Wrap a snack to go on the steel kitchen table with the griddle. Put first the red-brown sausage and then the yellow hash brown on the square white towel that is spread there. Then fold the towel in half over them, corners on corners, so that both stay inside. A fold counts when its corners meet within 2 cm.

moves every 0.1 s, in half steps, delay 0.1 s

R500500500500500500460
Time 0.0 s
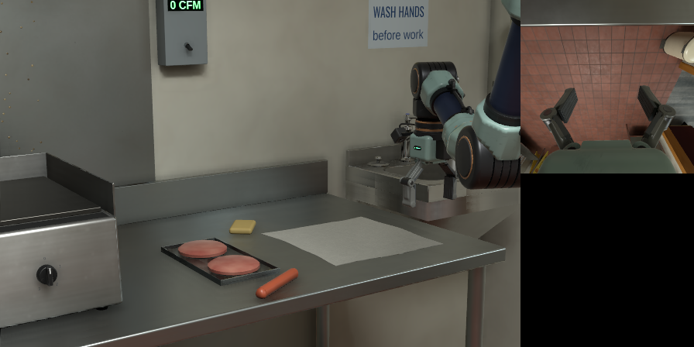C512 R583594618500600500583500555096e591558545

R499500498505500501460
R495500496515502503460
R486506483518506503460
R472510467514512504462
R458514446509518504500
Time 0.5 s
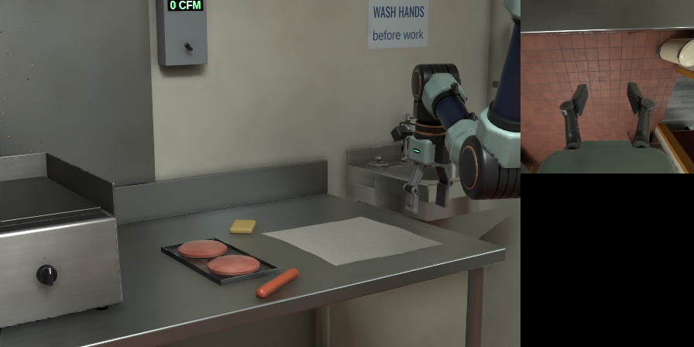C512 R580594615499600510585496552058e591561540

R444516431503524505500
R437520421499528507500
R437520421497528506500
R436522417492526507500
R436520419492526507500
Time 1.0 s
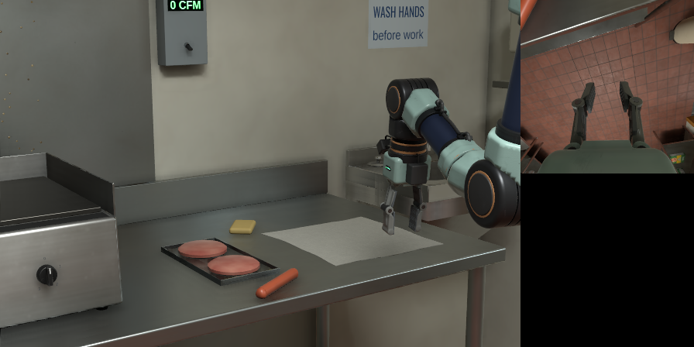C512 R562600593497599512596500528041e590567519

R438520420491528505500
R437520418490528503500
R436520419490528503500
R436520419490528503500
R437520418491528500500
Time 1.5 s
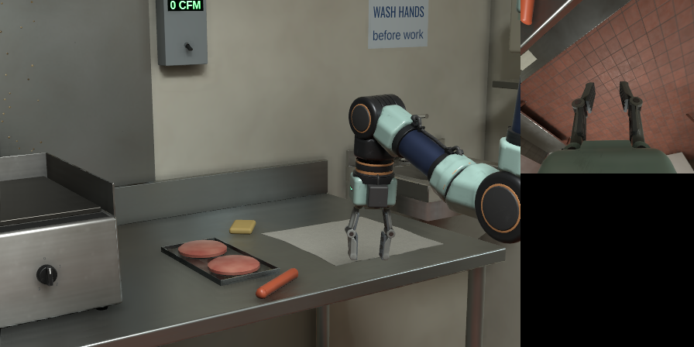C512 R545605571497600506600503501041e591568509

R436520417490528499500
R437520418490526499500
R436520419492526498500
R436518419495528499500
R436518419497528499500
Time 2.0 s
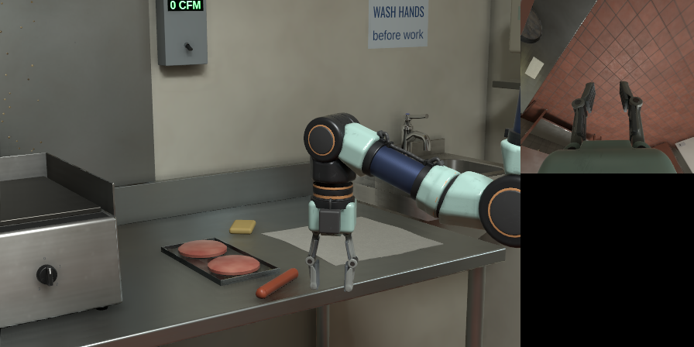C512 R527610548500600501597500474041e590568508

R438520423498528501500
R438518423497528502500
R450514436497522502500
R462512453498516501500
R476506474498510501500
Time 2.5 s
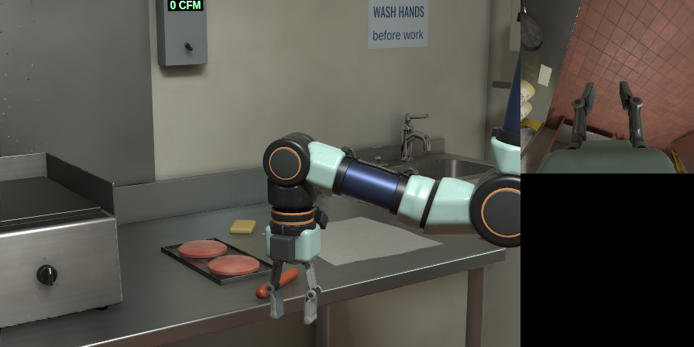C512 R513615531501600501589500454041e585568508

R491502492
hold
R500500500
hold
B503498500
B510494500
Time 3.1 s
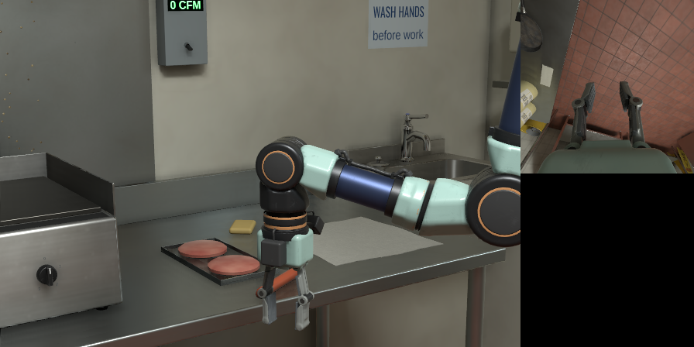C512 R511615529500600500588500452041e584568508

B519489501
B528483501
B537477501
B544473501
B549470502
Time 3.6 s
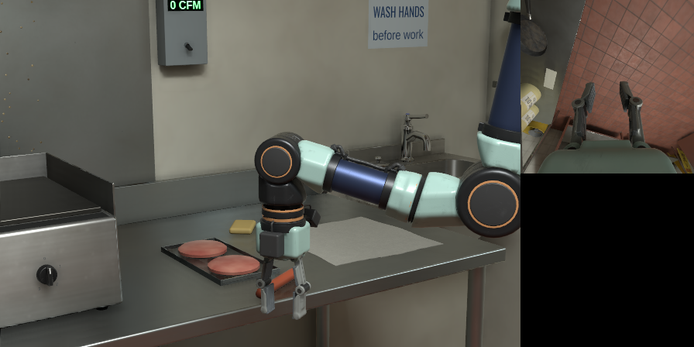C512 R510615545500600500588500452041e583568527

B552468502
B555467502
B556466501
B555466501
B552468502
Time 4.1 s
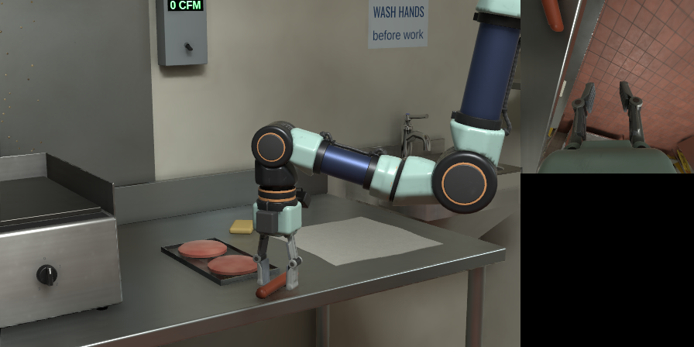C512 R509615576500600500588500453041e582568555

B547472502
B542475501
B536478501
B527483501
B517489501
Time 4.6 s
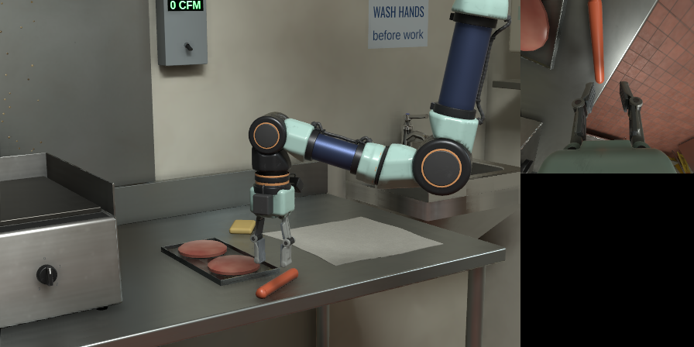C512 R507615607500600500588500453041e580568588

B509495500
hold
hold
hold
hold
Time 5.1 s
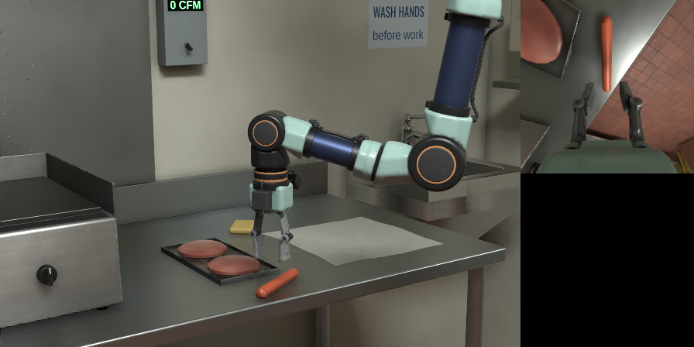C512 R507615611500600500588500453041e580568590

R505514509
R508528518500502500500
R512540525500504500500
R512544525501504502500
R510544517
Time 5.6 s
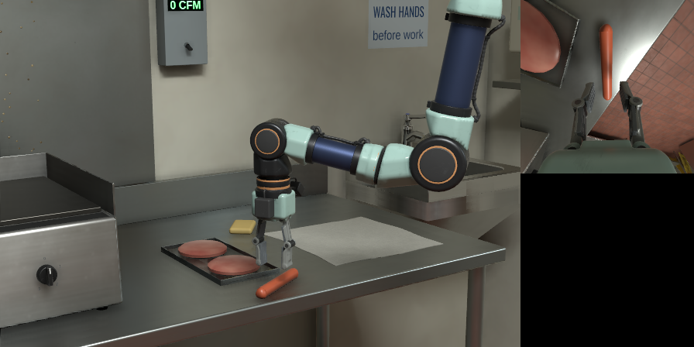C512 R508621614500600500588499452041e581568591

R505538509
R500532504
R501526502
R500514500
hold
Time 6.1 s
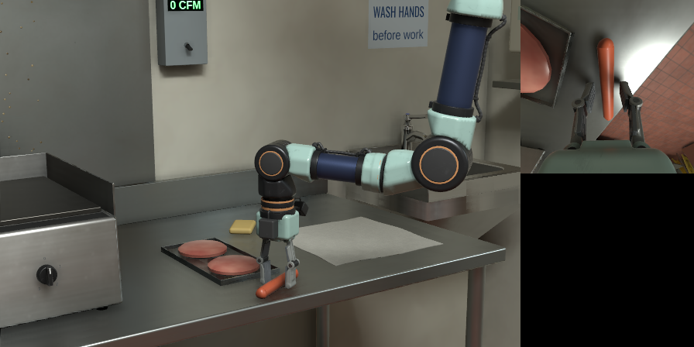C512 R510631617500600500587500451041e582568591

R500500500
R500500500500500500474
hold
hold
hold
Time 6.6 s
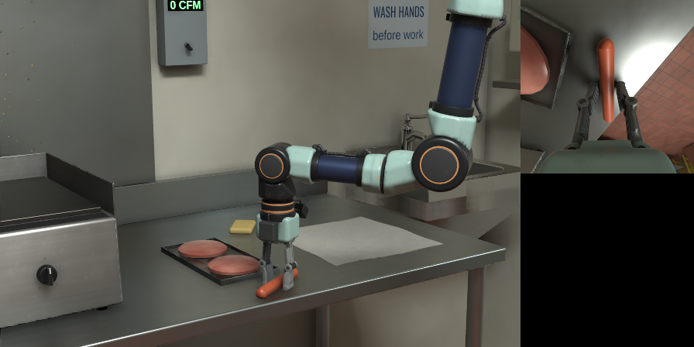C512 R510631617500600500587500451025e582568591

hold
hold
hold
R500500500500500500495
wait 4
R500478500
R502456503
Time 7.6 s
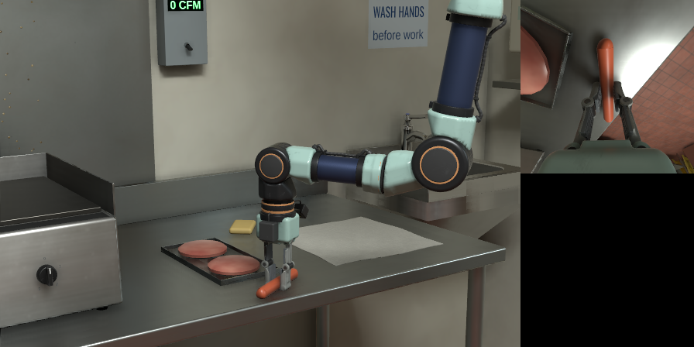C512 R510629617500600500587500451019e582568591

R509442516500496500500
R518440531499490498500
R533462557499480498500
R544484581501472497500
R550498591502470499500
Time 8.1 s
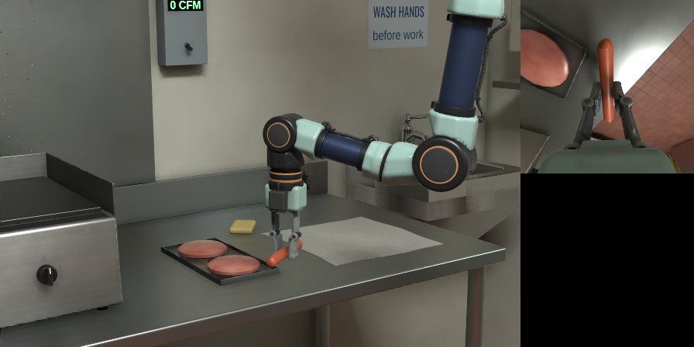C512 R517618629500600499593500464019e583568592

R549502590502470499500
R551504589502470499500
R551502593502470499500
R551502593503470498500
R551502593503468498500
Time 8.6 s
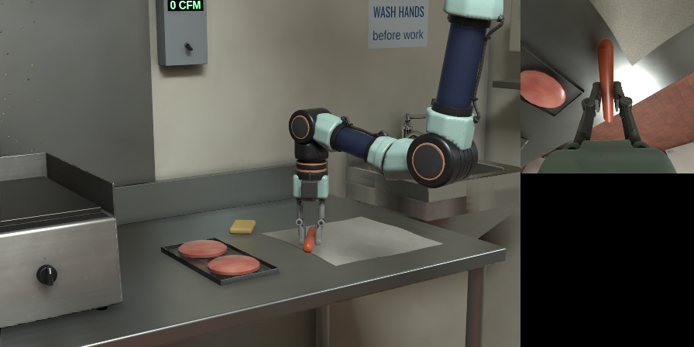C512 R531618653499600499600501492019e582568597

R549502590502468499500
R549502590502470499500
R552502590503470498500
R552502590503470498500
R550502591502470499500
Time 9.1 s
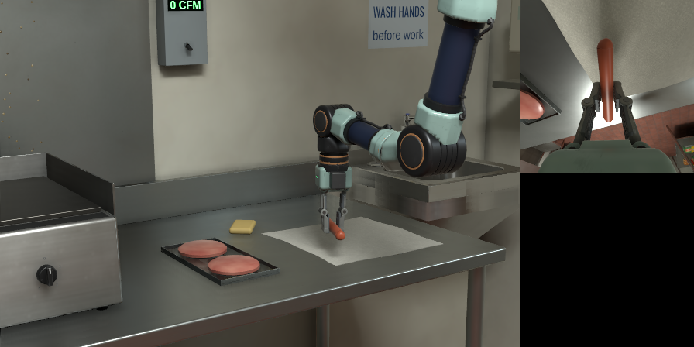C512 R544619677499600499598501521019e580565610

R551502593502470499500
R551502589502470499500
R545502578502472499500
R536500563502480499500
R524500542502486499500
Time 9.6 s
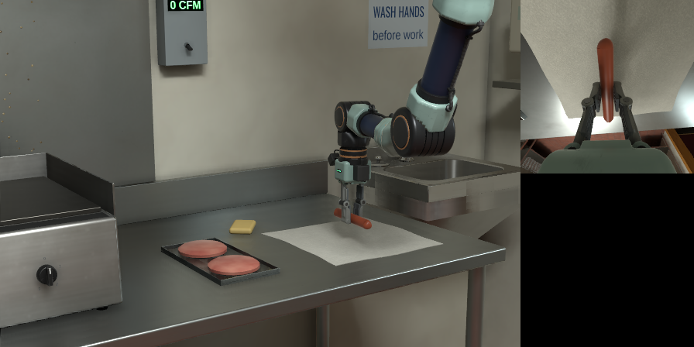C512 R556620697499600499590501544019e579560624

R513500523
R504500507502498499500
R500500500
hold
hold
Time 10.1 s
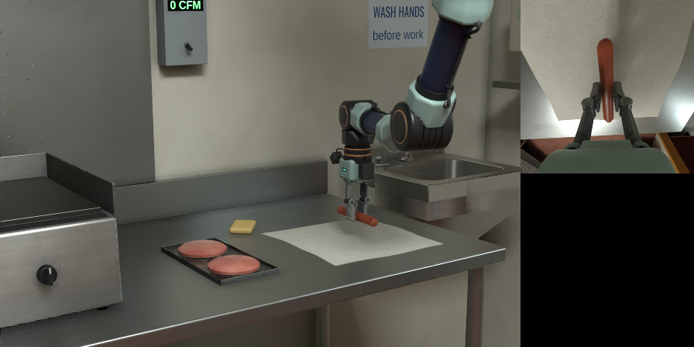C512 R558620701500600500588500548019e580558628

R498516501
R498532501
R498536501
R500534500
R500530500
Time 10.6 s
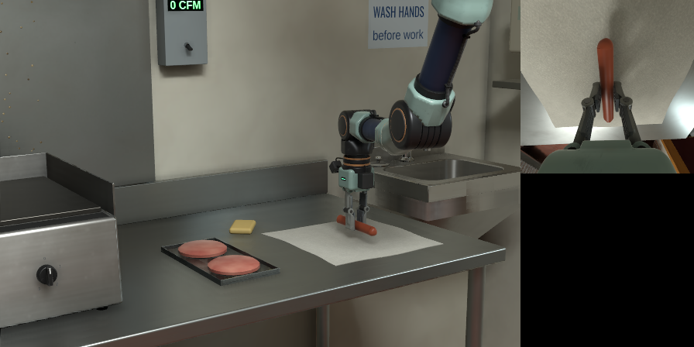C512 R558627702500600500588500548019e579557629

R500524500500500500515
R500512500
hold
hold
hold
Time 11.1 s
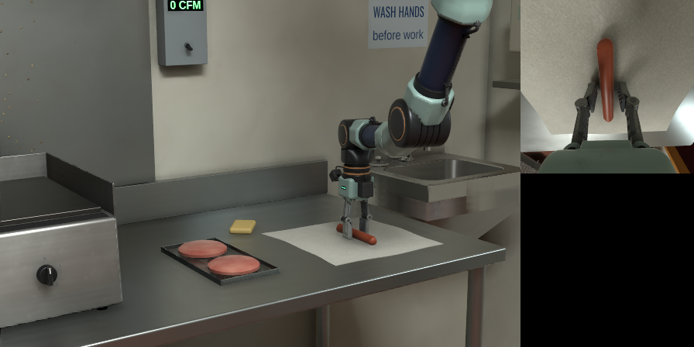C512 R558631701500600499588500548034e579557630

hold
R500480500
R498458501502500499540
R489440501503502501540
R478432501504504502540
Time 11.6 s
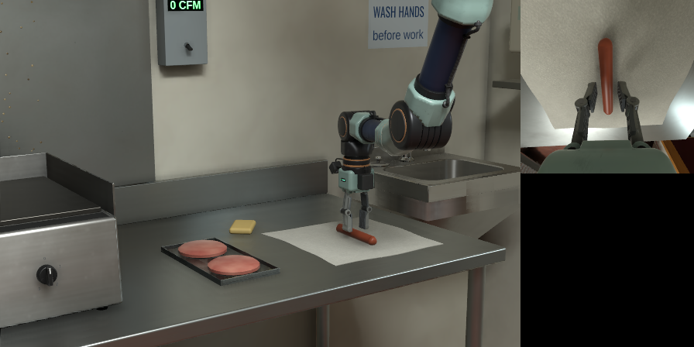C512 R557624702500600501588499548037e579557629

R456434507508510502538
R435438512515516503500
R420442513518520503500
R419448512518520503500
R416446514519520505500
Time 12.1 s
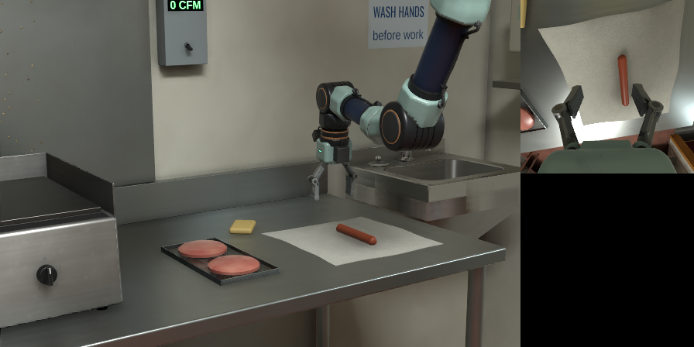C512 R539605705499599516594496534079e573557627

R419448512519520505500
R416446514519520505500
R417448513519520505500
R418448514519520505500
R416446514519520505500
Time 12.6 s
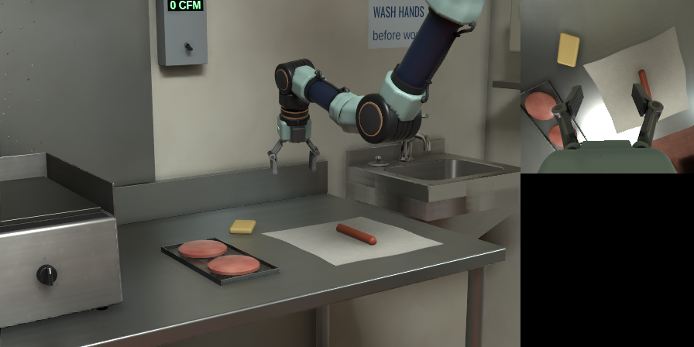C512 R517591709500594533599495514079e561552629

R416444514519520505500
R419448512519520505500
R424450511518518503500
R427452509518516503500
R442462508515512503500
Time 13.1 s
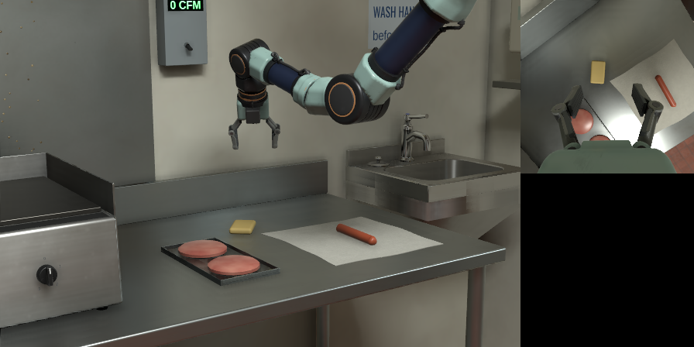C512 R497578712504588548600498496079e549544631

R465478504508508502500
R481488504505504501500
hold
hold
hold
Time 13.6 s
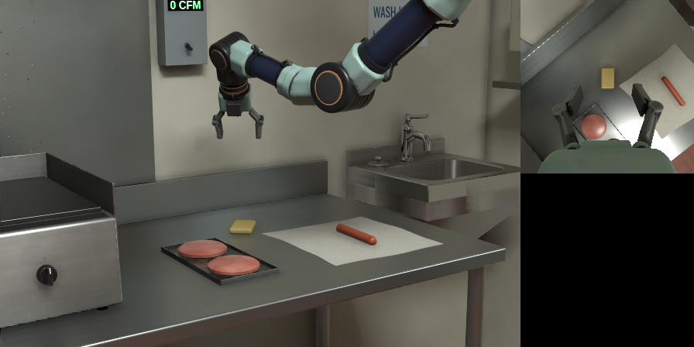C512 R490573713506584553600499491079e542539632

hold
R500506500e500506500
R500516500e500518500
R500528500e500530500
R500540500e500538500
R500548500e502542499
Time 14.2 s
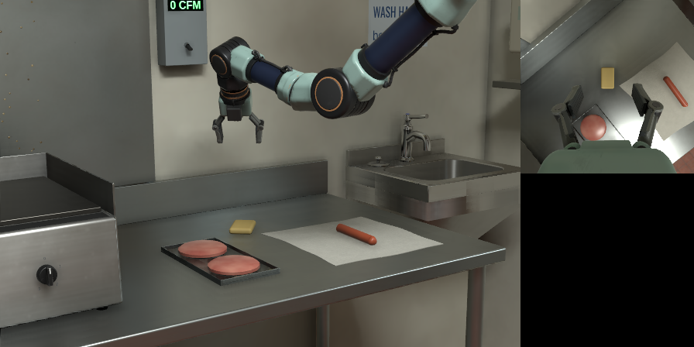C512 R490577713505584553600499491079e542543632

R500550500e502542499
R500544500e502542499
R500540500e500542500
R500538500e500540500
R500540500e500540500
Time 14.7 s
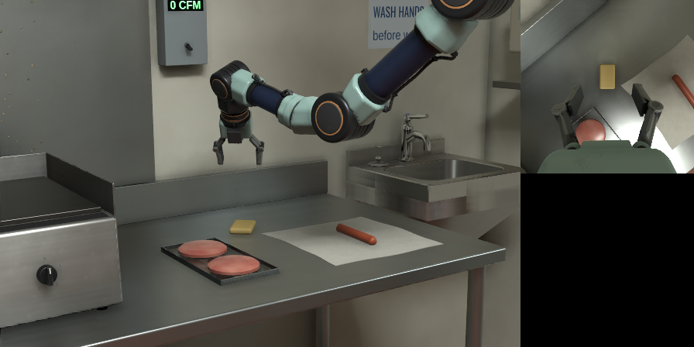C512 R490591713506584553600499491079e543556632

R500542500e500542500
R500542500e500542500
R500540500e500542500
R500538500e500540500
R500540500e500540500
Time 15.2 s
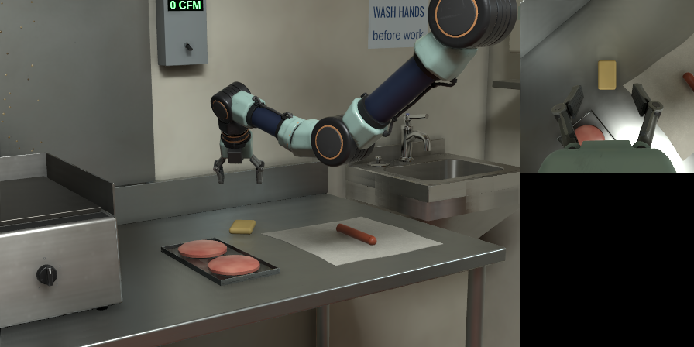C512 R490601713505584553600499491079e543566632

R500540500e500540500
R500538500e500540500
R500538500e500540500
R500534500e500538500
R500524500e498534501
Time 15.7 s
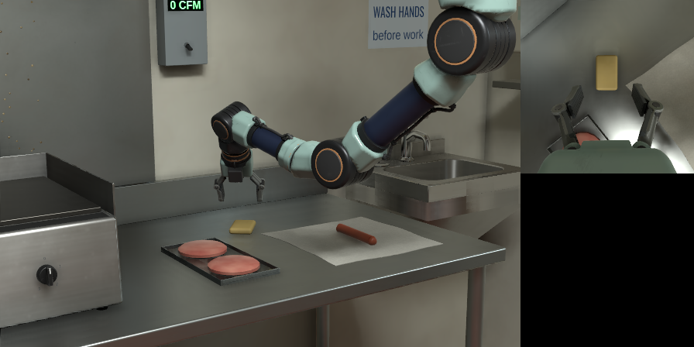C512 R490612713505584553600499491079e543577632

R500512500e498520501
hold
hold
R500502500
hold
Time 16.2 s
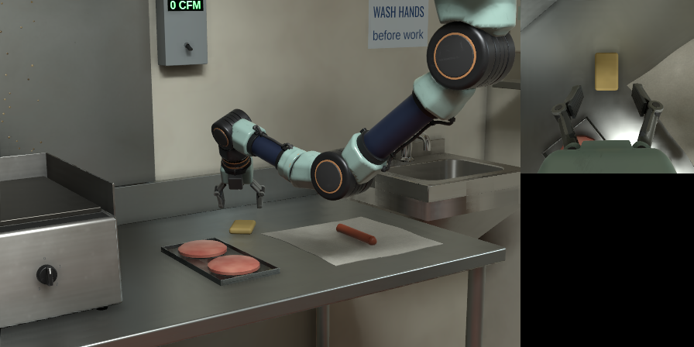C512 R490615713505584553600499491079e542581632

hold
R500508512
R500520525498502501500
R501530538499504503500
R501538543
R502538536
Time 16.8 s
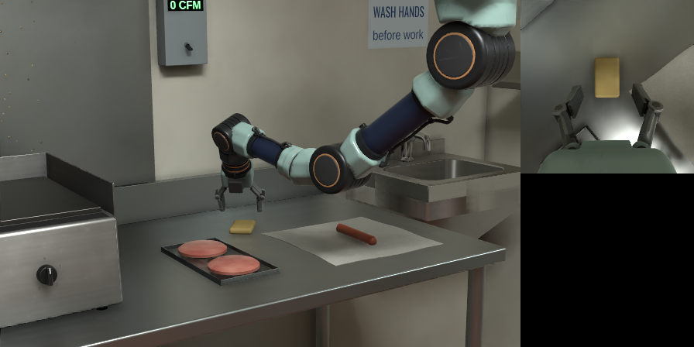C512 R490621719506585553599500489079e541576637

R501536522500502500500
R500536512
R498532504
R500522500
hold
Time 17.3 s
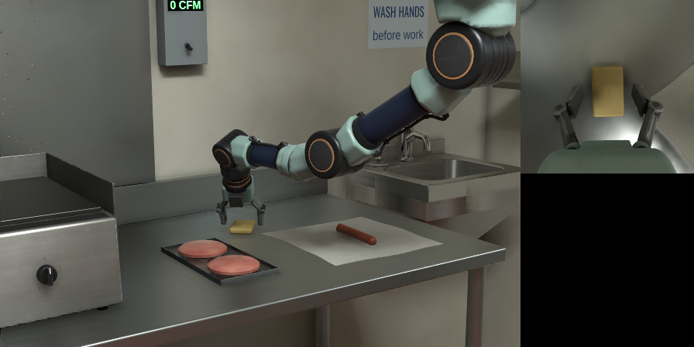C512 R490630724507585552599500488079e540572639

hold
R500500500500498500470
hold
hold
hold
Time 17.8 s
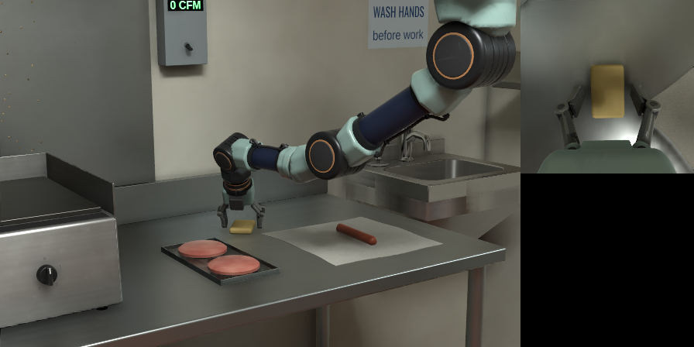C512 R490631724506585553599500489071e540573639

hold
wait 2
R500502500
hold
hold
R500480500
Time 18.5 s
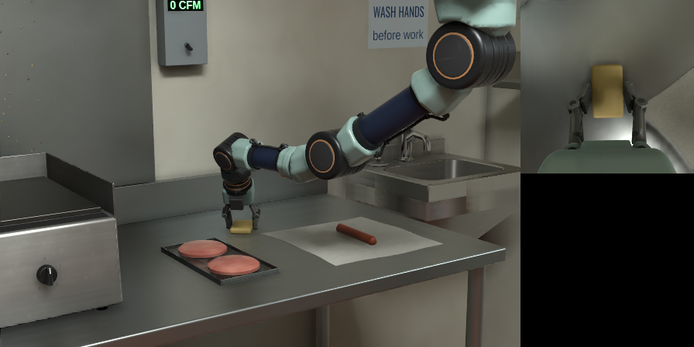C512 R490630724506585553599500489052e540573639

R503458501
R516442500500496500500
R537442497500490500500
R568462494500482500500
R591488494500476500500
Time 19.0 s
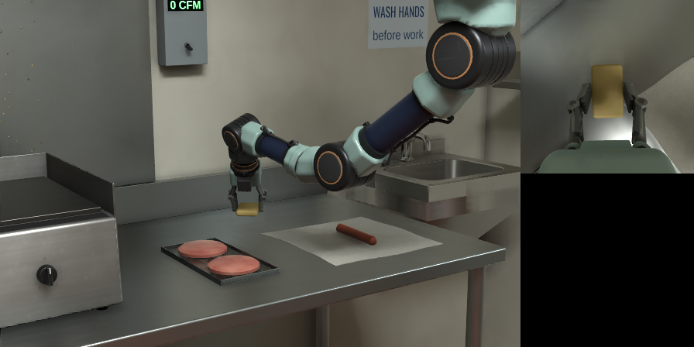C512 R496618723502585553600501494052e544578637

R602502493500474500500
R603504492499472498500
R600506494499472498500
R600506494500472500500
R603506492502472499500
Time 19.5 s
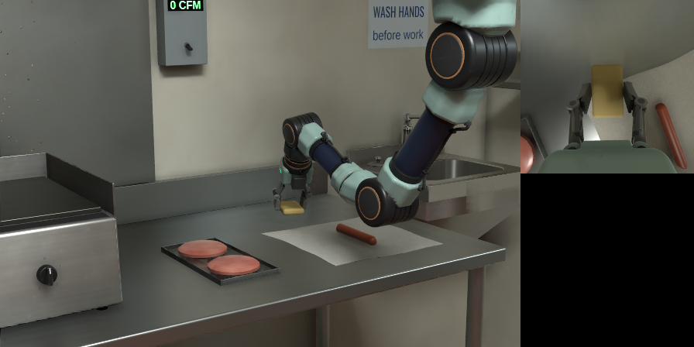C512 R526618720487585551597501523052e568597629

R599506492501472497500
R596506494499474498500
R589504495500476500500
R569504495500482500500
R546502497500488500500
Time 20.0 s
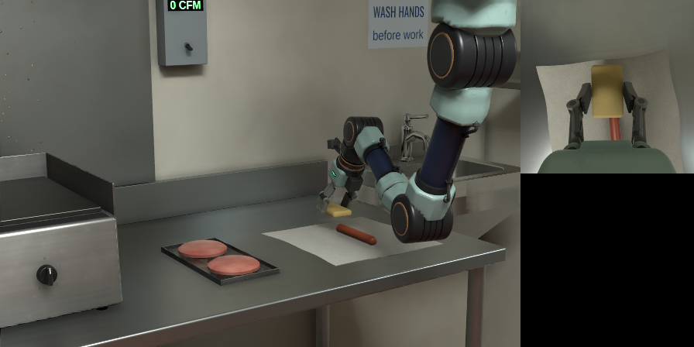C512 R550619718475585547589501545052e582603624

R524502498499494498500
R509500500499498498500
hold
R498500501
hold
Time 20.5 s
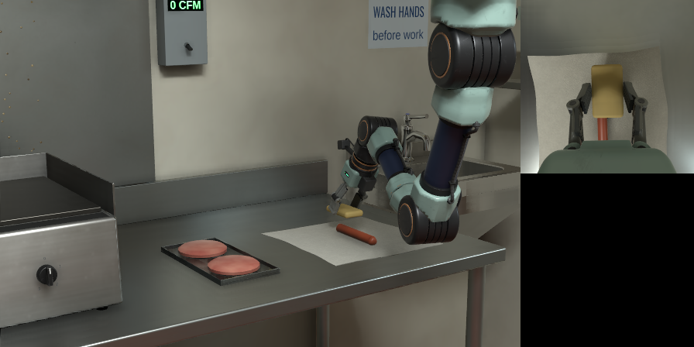C512 R553619718474585546588500548052e583603623

hold
B496498500
B485492500
B472485500
B463480499
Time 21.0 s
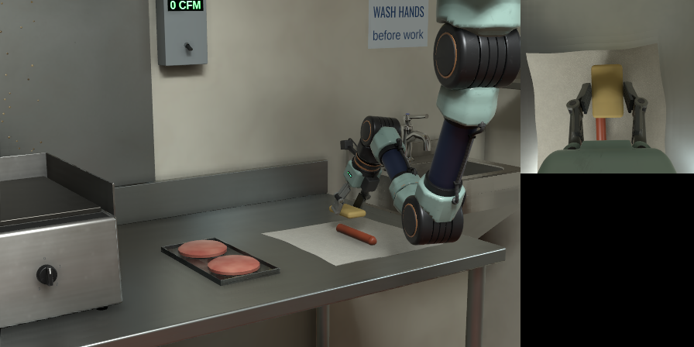C512 R559619715475585546588500548052e589603620

B464480499
B473485500
B488493500
hold
hold
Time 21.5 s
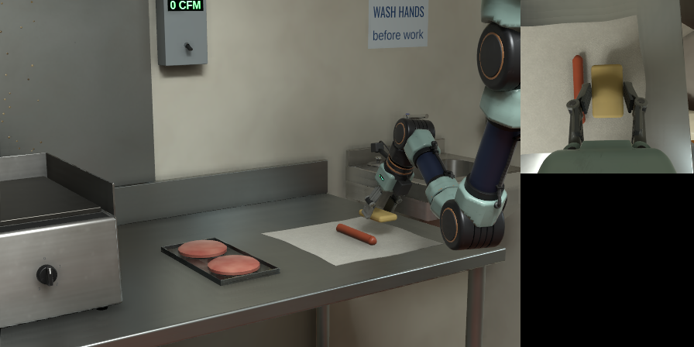C512 R571619709475585546588500548052e601603614

hold
R502500499
hold
hold
R502516499
R501530497
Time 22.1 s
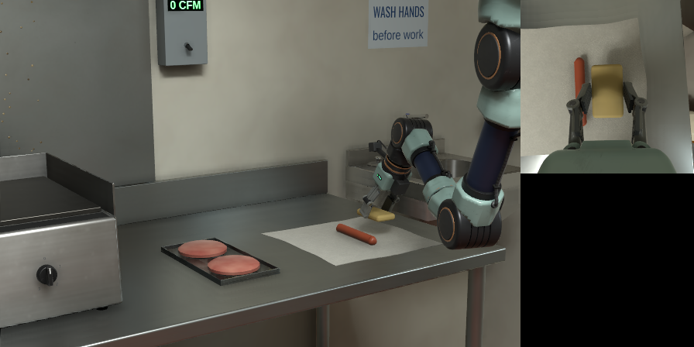C512 R571620709475585546588500548052e601603614

R502534496502498499500
R502534499
R502530499
R500524500500500500513
R499516498
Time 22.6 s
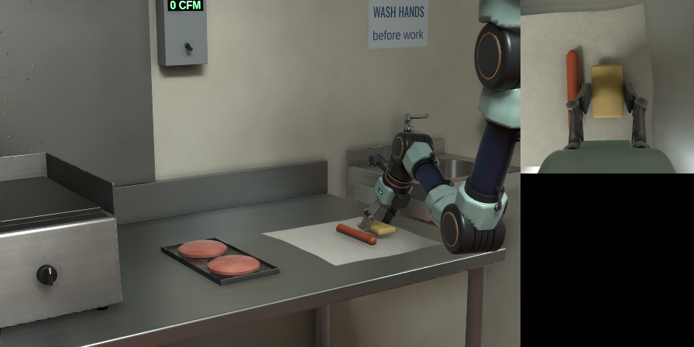C512 R571628708475585546587500548052e602604611

hold
hold
hold
hold
R500478500
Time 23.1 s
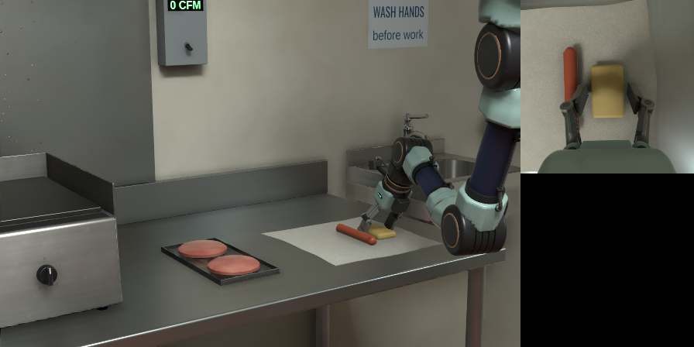C512 R571630708475585546588500548065e602605610

R498454501500500500480
R481440504500494500500
R461438504500486500500
R432460506500476500500
R412484507497466499500
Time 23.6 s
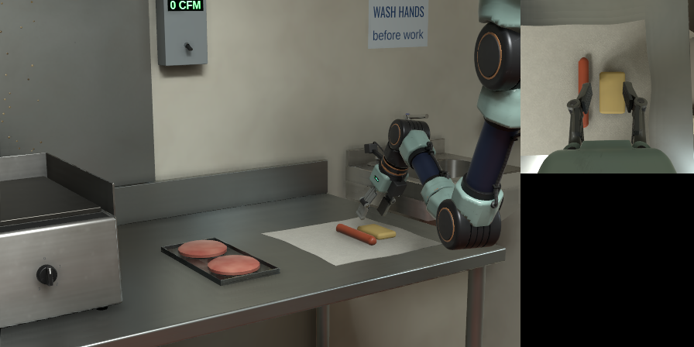C512 R565617709471585545584499555045e598601617

R404498506497464499500
R401500508500464500500
R404500506500464500500
R403500504500464500500
R402500505500462500500
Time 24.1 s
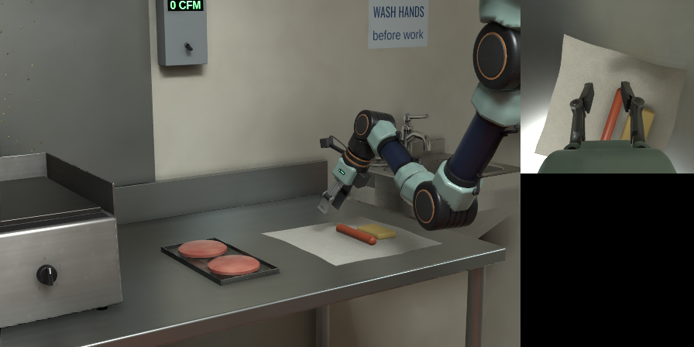C512 R541617711461586533564500577045e591595626

R402500505498462501500
R404500506498464501500
R413500506500468500500
R429500504500474500500
R453500502500482500500
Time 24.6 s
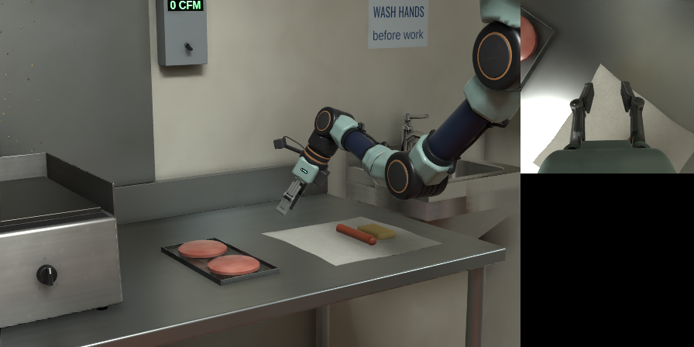C512 R515617713453586517534500594045e578582637

R478500501500490500500
R494500501
hold
hold
hold
